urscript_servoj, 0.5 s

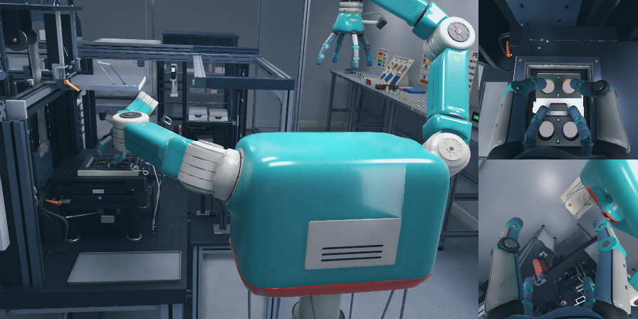R joints 141 51 -82 76 140 -116 -24, 330 -131 617, 0 0 -100, 0 100 0, 126, tips 0 -73 123, 72 0 123, 0 72 123, -72 0 123. L joints 80 53 -67 48 -126 96 50, 606 544 260, 3 58 -82, 73 54 41, 53, tips 0 33 123, 32 0 123, 0 -34 123, -34 0 123. Torso joints 446. Base. Camera -838 365 740, 93 -17 -32, -17 -99 4
servoj([2.4696, 0.8977, -1.4259, 1.3265, 2.4396, -2.0194, -0.4108]) # right
rq_move(0) # right
set_thumb([0.000, -0.073, 0.123]) # right
set_index([0.072, 0.000, 0.123]) # right
set_middle([0.000, 0.072, 0.123]) # right
set_ring([-0.072, 0.000, 0.123]) # right
servoj([1.3879, 0.9316, -1.1716, 0.8345, -2.1981, 1.6801, 0.8753]) # left
rq_move(148) # left
set_thumb([0.000, 0.033, 0.123]) # left
set_index([0.032, 0.000, 0.123]) # left
set_middle([0.000, -0.034, 0.123]) # left
set_ring([-0.034, 0.000, 0.123]) # left
set_torso([0.446])
set_base([0.000, 0.000, 0.0000])

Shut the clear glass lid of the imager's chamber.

servoj([1.3804, 1.0228, -1.1918, 1.0556, -2.2301, 1.7700, 0.9724]) # left
rq_move(171) # left
set_thumb([0.000, 0.027, 0.123]) # left
set_index([0.027, 0.000, 0.123]) # left
set_middle([0.000, -0.028, 0.123]) # left
set_ring([-0.028, 0.000, 0.123]) # left
set_base([0.000, 0.000, 0.0002])
